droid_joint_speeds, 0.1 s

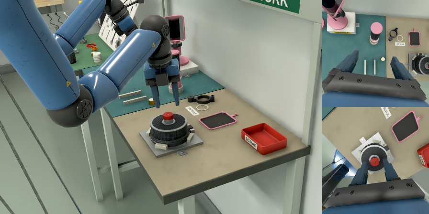R joints -31 13 98 0 -104 145, 467 20 130, 10 6 -99, 91 -40 7, 46. L joints 23 5 117 16 -97 153, 514 337 205, 48 -9 -87, -17 -99 1, 94. Torso joints 755. Base. Camera 119 -891 616, 30 84 -46, 92 -38 -8

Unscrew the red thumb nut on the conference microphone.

[0.04, 0.01, -0.18, 0.05, 0.09, -0.01, 0.51, 0.00, 0.00, 0.00, 0.00, 0.00, 0.00, 0.00, 0.000, 0.000, 0.000, 0.00]
